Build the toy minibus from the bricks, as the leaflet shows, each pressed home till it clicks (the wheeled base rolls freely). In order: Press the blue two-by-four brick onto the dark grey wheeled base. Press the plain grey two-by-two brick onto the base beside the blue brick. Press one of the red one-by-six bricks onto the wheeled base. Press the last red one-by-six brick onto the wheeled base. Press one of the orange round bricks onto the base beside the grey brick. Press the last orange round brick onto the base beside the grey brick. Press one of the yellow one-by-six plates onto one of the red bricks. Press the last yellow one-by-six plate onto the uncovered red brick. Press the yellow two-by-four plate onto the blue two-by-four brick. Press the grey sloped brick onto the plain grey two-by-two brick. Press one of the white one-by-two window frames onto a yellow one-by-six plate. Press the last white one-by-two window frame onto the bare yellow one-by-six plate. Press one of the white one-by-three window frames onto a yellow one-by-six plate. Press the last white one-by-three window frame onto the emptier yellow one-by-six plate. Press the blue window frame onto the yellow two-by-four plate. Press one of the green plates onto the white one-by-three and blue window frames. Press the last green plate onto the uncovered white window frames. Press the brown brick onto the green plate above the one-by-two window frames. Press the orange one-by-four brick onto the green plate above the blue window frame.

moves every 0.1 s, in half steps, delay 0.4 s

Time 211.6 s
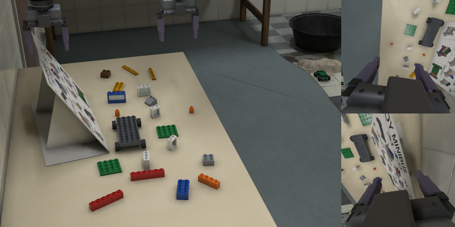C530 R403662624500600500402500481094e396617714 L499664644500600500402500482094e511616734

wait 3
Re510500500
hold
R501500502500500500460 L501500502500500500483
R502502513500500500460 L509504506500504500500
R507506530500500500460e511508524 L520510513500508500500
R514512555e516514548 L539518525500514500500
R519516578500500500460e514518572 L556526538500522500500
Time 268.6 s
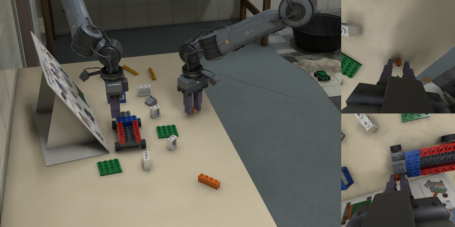C530 R448723630500600500516500401014e409634693 L511732650500600500578500563030e585633621

hold
L500500500
hold
hold
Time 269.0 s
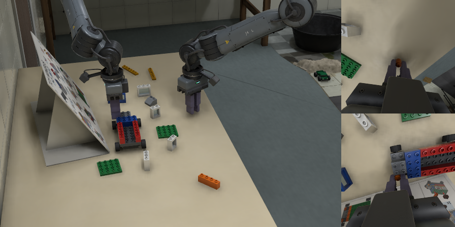C530 R448724629500600500516500401014e409634693 L511732650500600500578500563015e584633621

R501506502
R501508504
hold
R501506504
hold
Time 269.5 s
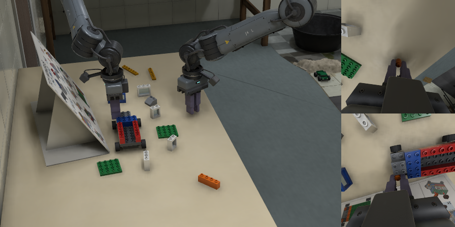C530 R448724630500600500516500401014e409634693 L511732650500600500578500563014e584633621

hold
hold
hold
hold
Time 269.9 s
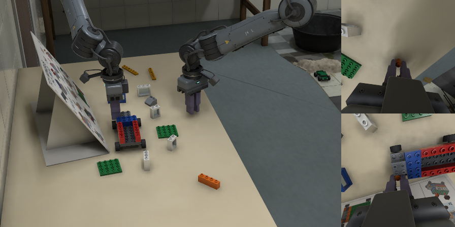C530 R448724630500600500516500401014e409634693 L511732650500600500578500563014e584633621

hold
R501504502500500500510
R501504502500500500509
hold
hold
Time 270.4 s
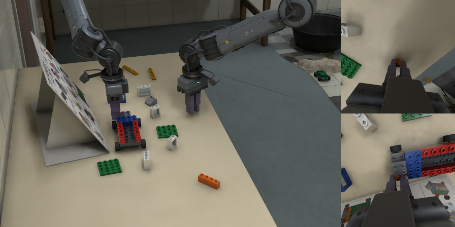C530 R448724630500600500516500401014e409634693 L511732650500600500578500563014e584633621

hold
hold
R500496500
R499484498 L500490500
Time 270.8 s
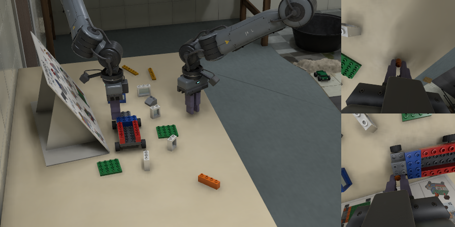C530 R448724630500600500516500401014e409634693 L511732650500600500578500563014e584633621

R500472503 L497474500
R501456522 L485454494
R501448542500504500506 L472444489502498499500
R499466558500516500500 L470458490502484499500
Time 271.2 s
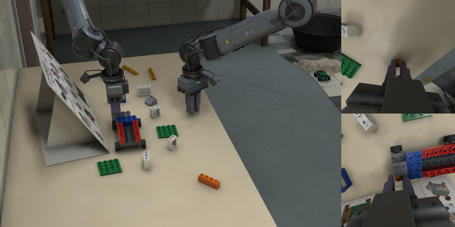C530 R448724630500600500516500401023e409634694 L511732650500600500578500563014e584633621

R501488572500528500500 L471478492500472500500
R504502588503532500500 L466488488500466500500
R505508599503530500500 L455490484500464500500
R503508603500530500500 L450492480500464500500
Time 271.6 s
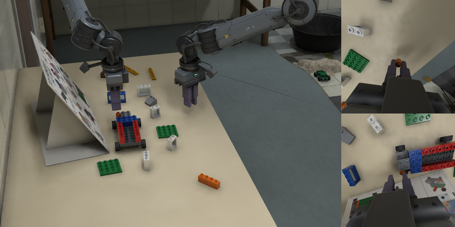C530 R448715634500600499515499401023e408635698 L508723648500600500578500563014e587633624

R502508606500530500500 L446492481498466501500
R504508605500530500500 L444490479498466501500
R504508602500530500500 L445490477500464500500
R503508603500530500500 L446492478500464500500
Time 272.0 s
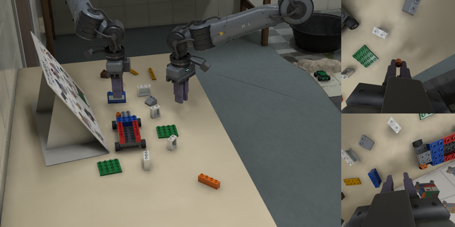C530 R449715653500600500493500400029e406634715 L500719646500600501560500580014e584635632

R503508603499530498500 L446492481500464500500
R504508602499530498500 L444492479499464498500
R503508603500530500500 L444490479500466500500
R502508602498530501500 L446490478498466501500
